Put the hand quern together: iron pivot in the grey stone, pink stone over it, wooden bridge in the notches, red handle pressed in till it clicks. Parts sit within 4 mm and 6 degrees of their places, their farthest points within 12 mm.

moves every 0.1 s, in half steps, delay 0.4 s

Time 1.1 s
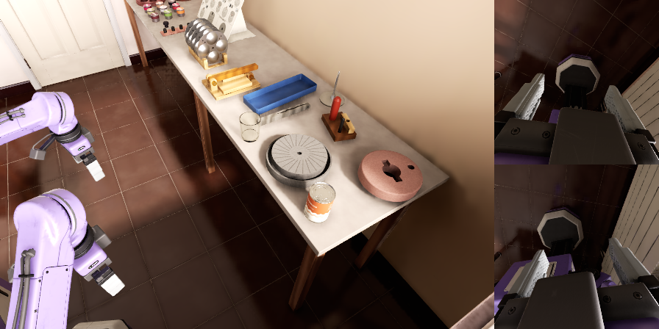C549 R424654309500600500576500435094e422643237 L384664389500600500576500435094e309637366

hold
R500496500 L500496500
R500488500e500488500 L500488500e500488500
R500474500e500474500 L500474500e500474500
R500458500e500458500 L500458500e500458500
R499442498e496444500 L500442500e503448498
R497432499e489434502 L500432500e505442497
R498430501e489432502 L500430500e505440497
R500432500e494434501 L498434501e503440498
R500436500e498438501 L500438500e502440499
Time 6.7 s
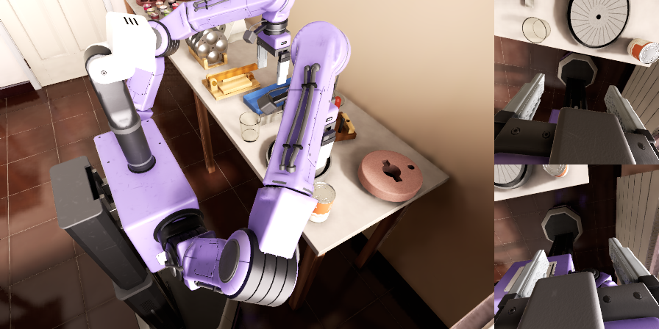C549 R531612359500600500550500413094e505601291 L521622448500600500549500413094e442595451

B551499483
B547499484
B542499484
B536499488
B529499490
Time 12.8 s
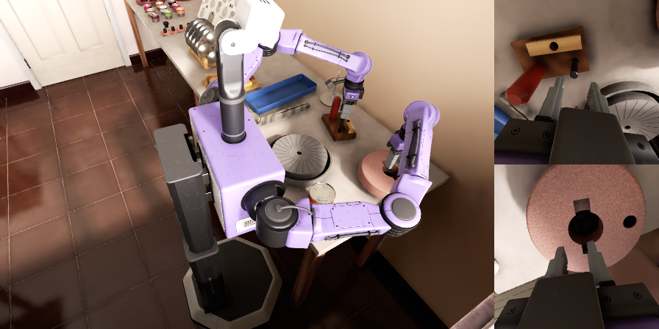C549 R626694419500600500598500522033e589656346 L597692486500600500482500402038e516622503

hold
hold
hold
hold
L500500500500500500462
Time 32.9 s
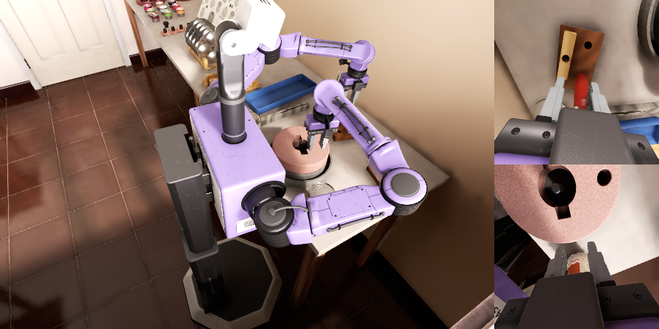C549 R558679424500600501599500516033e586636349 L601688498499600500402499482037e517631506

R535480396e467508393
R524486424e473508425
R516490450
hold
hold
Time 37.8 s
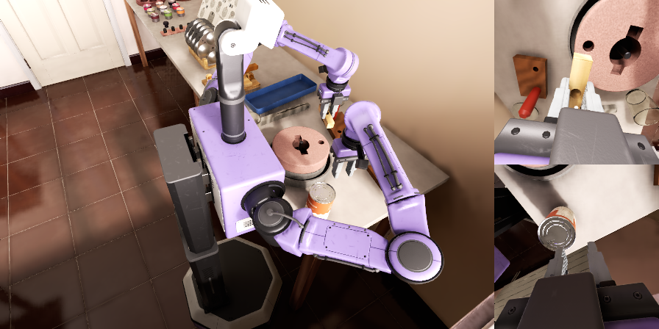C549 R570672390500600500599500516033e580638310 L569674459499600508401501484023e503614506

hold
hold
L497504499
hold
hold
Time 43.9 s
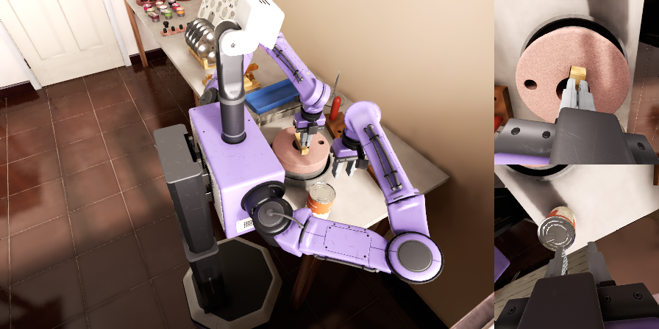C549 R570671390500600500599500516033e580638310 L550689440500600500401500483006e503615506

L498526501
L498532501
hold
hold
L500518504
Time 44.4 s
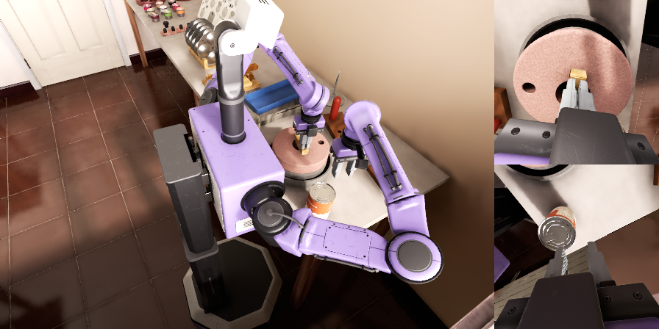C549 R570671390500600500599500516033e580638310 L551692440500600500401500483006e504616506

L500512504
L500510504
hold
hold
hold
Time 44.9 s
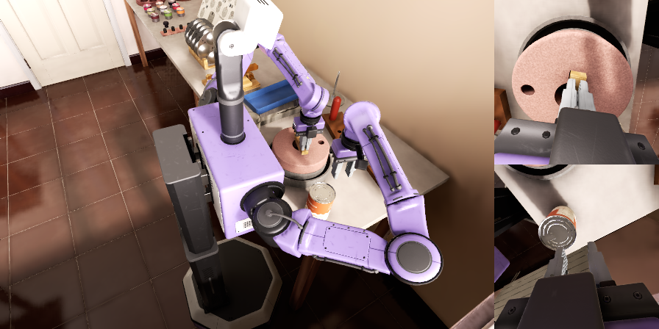C549 R570672390501600500599500516033e580638310 L551693439500600500402500483006e504616506

L499488503502500499540
L500468504502500499540
L506442513502500499540e479486504
L513426525500502500515
L531426554
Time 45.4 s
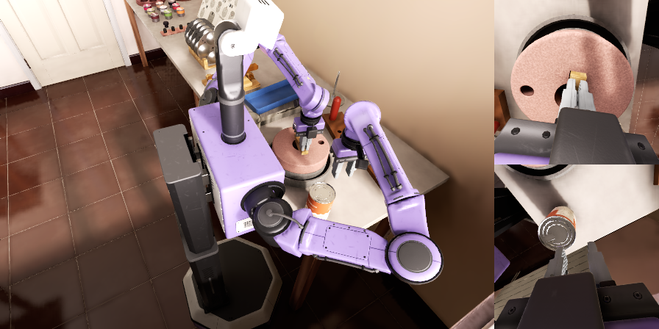C549 R570671390500600500599500516033e580638310 L551693439500600500401500483006e505616506

L550438584
L565454608
L570468621e478528530
L571476626e486532527
L572480627e496532524
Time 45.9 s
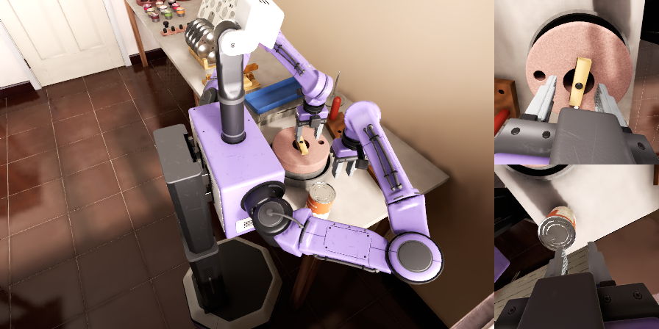C549 R570671390500600500599500516033e580638310 L553682444500600500401500483059e501614507

L573484626e502528518
L574486628e508526514
L574486628
L574486628
L573484626
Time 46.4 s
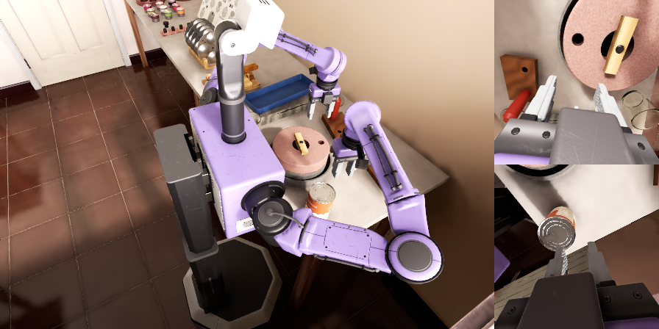C549 R570671391500600500599500516033e580638310 L566676467500600499401500484059e496619513

L571486623
L562488608
L553490590503500498500
L537492564e528514492
L526494543
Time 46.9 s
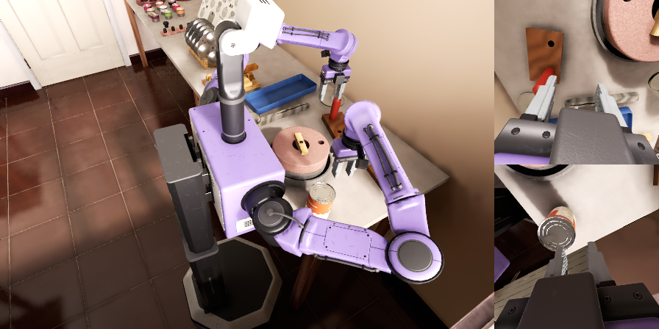C549 R570671391500600500599500516033e580638310 L580673491499600499401499484059e499623514

hold
hold
L503500505
hold
hold
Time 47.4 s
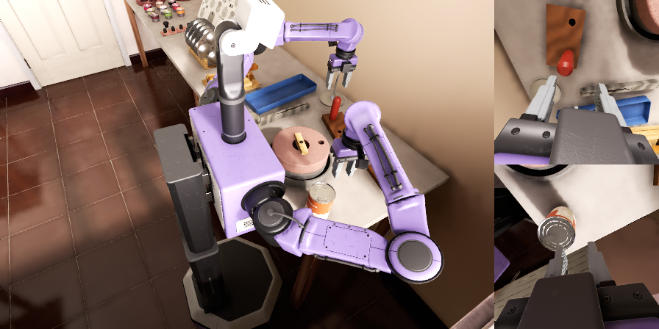C549 R570672391500600500599500516033e580638310 L588671505500600500401500484059e505625512

hold
L507512500
L517528501498500501500
L524550501
L527568502
L523582502
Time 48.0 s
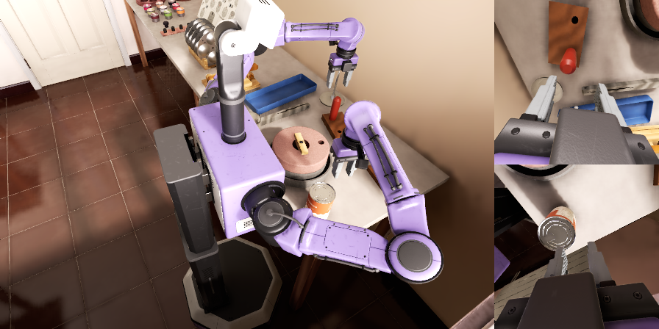C549 R570671391500600500599500516033e580638310 L589671506500600501401500484059e506626512

L515588502
L507590500e507542515
L503590501e502540515
L500588500e502540515
L500582500
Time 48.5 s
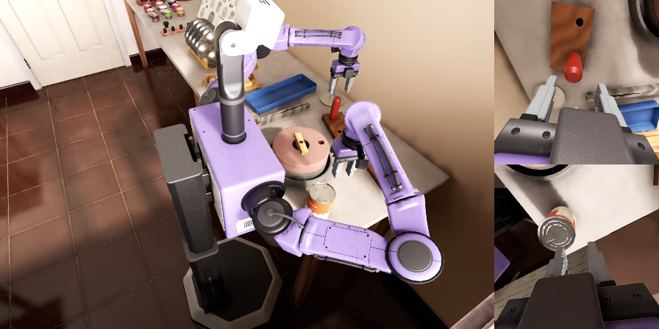C549 R570672391500600500599500516033e580638310 L593680507500600500401500484059e509629512

L500572500
L500560500
L499546498
L499532498
hold
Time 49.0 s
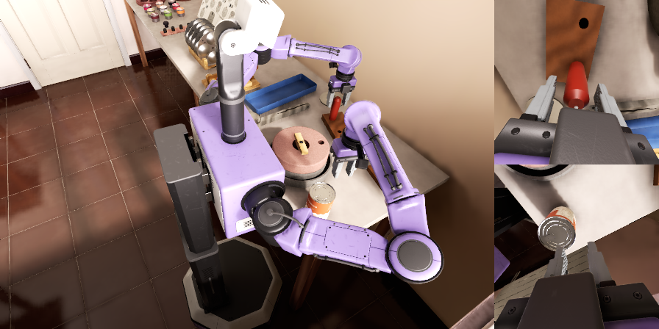C549 R570671391500600500599500516033e580638310 L594697507500600500401500484059e510636514

L498510501
hold
hold
L500500500
hold
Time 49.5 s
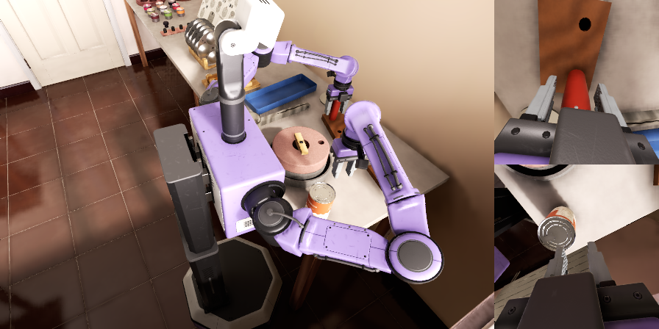C549 R570672391500600500599500516033e580638310 L594706507500600500401500484059e511640515

L500500500500500500460
L500500500500500500460
L500500500500500500460
L500500500500500500490
L500500500500500500490
L500500500500500500490
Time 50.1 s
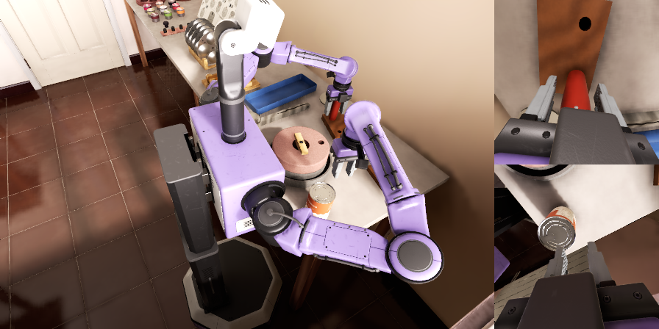C549 R570672391500600500599500516033e580638310 L594707507500600500401500484049e511640515

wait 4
L500482500
L498462497
L492436484
L483418466
L472410440e477458498
L461412414
L452420396
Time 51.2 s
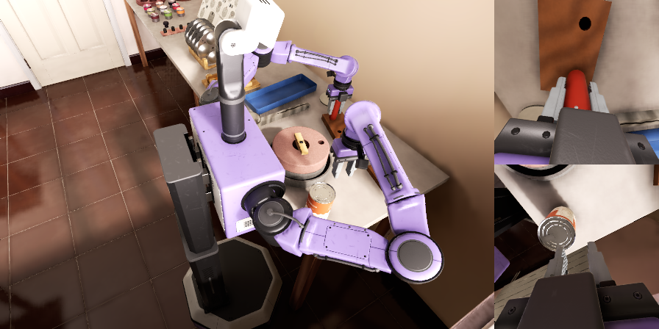C549 R570672391500600500599500516033e580638310 L594705507500600500401500484033e511639515

L447426384
L444432379
L443436378
L442438376e487452480
L442440376
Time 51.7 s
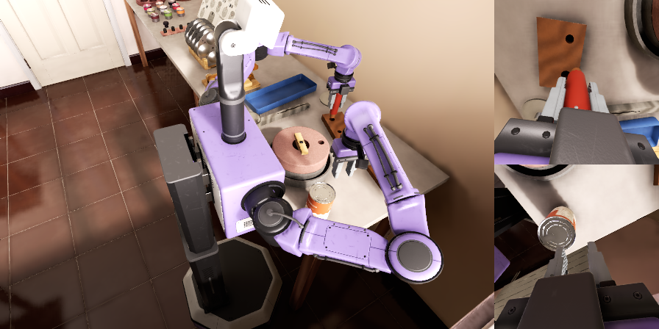C549 R570672391500600500599500516033e580638310 L589689496500600500401500484033e507631514

L443442378
L443448380
L450460392
L458476409
L470494436
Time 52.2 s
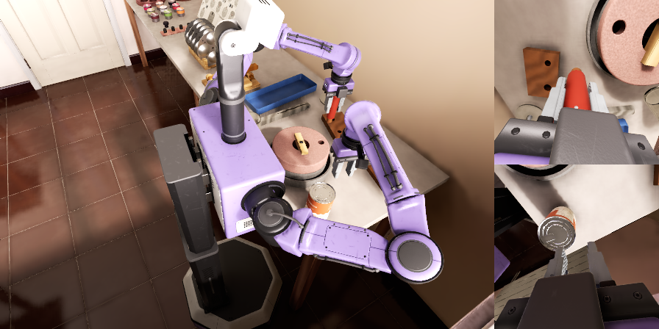C549 R570671391500600500599500516033e580638310 L579677473500600500401500484033e504621511

L481506462
hold
hold
L498502497
hold
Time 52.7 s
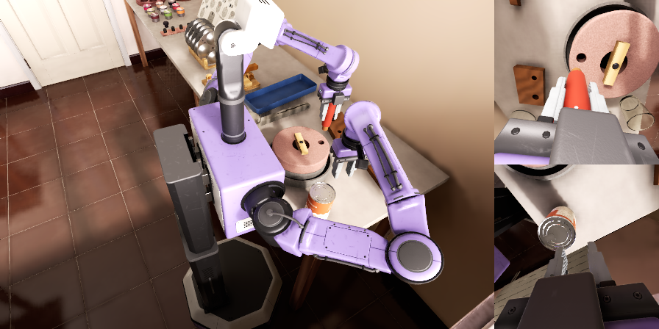C549 R570672390500600500599500516033e580638310 L570670453500600500401500484033e503613504

hold
hold
L502518499
L502538499499500498500e510520513
L502556499e514528515
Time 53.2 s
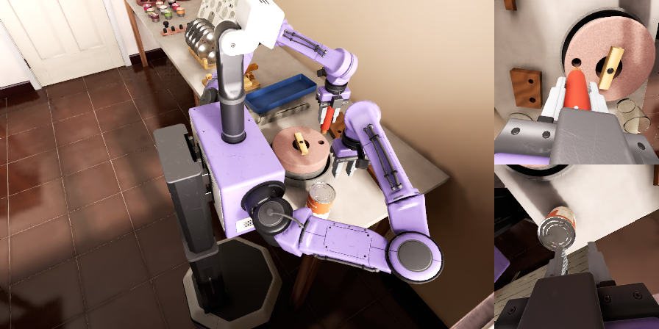C549 R570672391500600500599500516033e580638310 L569671451500600500401500484033e504612504

L502564499
L500556500
L500546500
L499538498
L499534498
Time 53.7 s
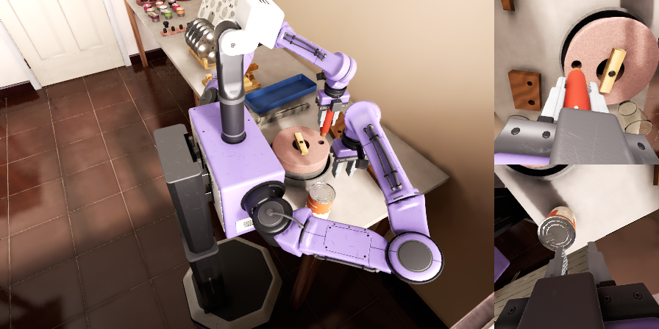C549 R570671390500600500599500516033e580638310 L569675451500600500401500484033e505614505

L500534500
L500534500
L500534500
L500534500
L500532500
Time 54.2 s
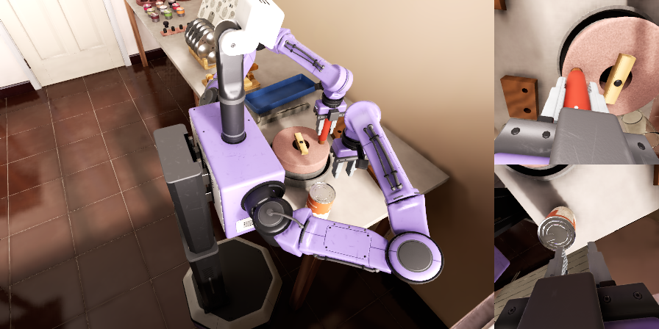C549 R570671390500600500599500516033e580638310 L569684451500600500401500484034e507618506

L500532500
L500534500
hold
hold
hold
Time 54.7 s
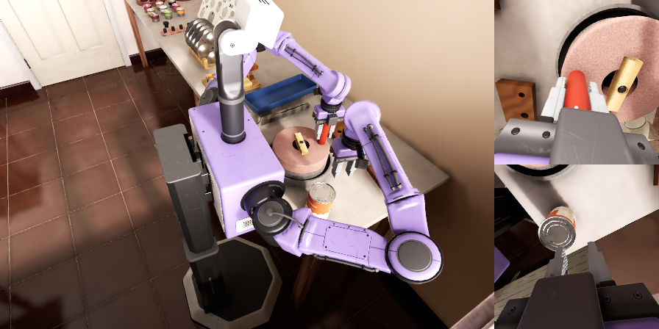C549 R570671391501600500599500516033e580638310 L569689451501600499401501484034e508619507

hold
L500516500e505512504
L500508500
L500502500
L500496500
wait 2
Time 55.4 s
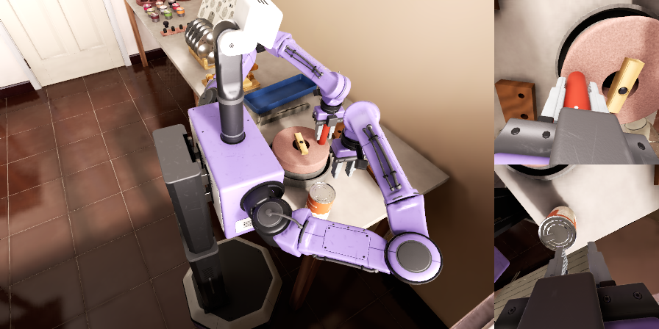C549 R570672390501600500599500516033e580638310 L569690451501600499401501484034e508620507

hold
hold
L500496500500500500537
hold
hold
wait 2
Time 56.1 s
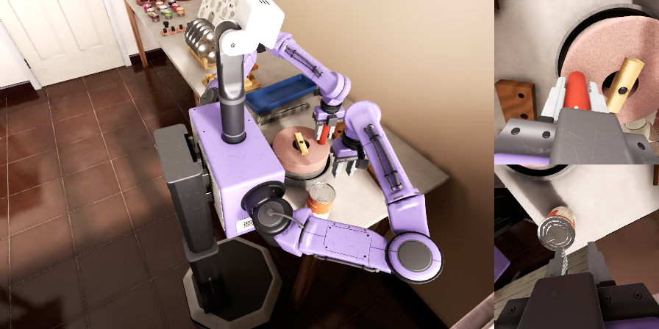C549 R570671391500600500599500516033e580638310 L569690451501600499401500484034e508620507

hold
L500484500
L500464500
L500434500
L500408500
L497388499e478460483
L492380498e474458481
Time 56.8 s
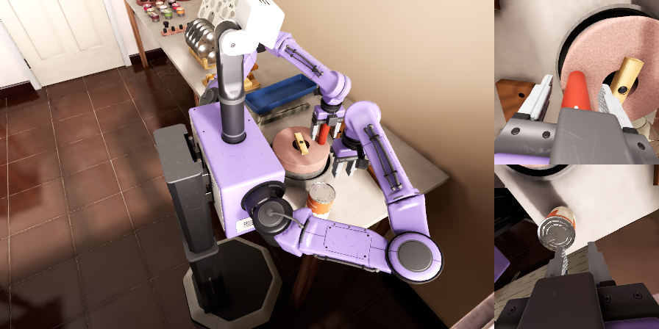C549 R570671391500600500599500516033e580638310 L569689451501600499401500484071e508620507

L464388492e460460489
L434400484
L405420479
L391436476
L396454477
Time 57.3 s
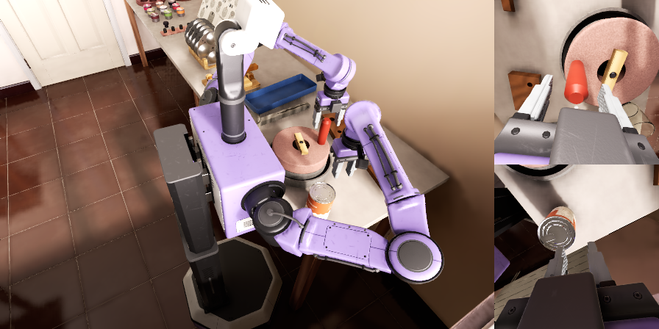C549 R570671390500600500599500516033e580638310 L569673451501600499401501484071e504614505

L413468481
L439480486e464494506
L460488489
L478494495499500503500
hold
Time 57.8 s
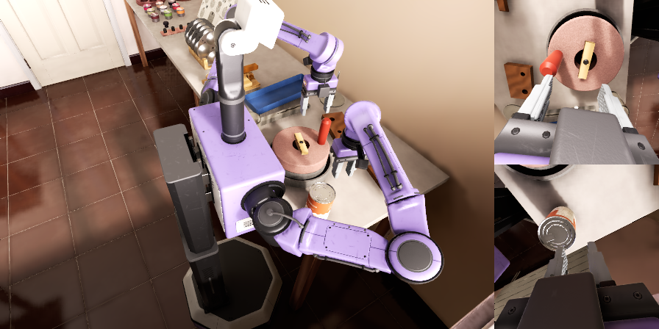C549 R570671390500600500599500516033e580638310 L553657447501600499401501484071e492607505

hold
L497500499
hold
hold
hold
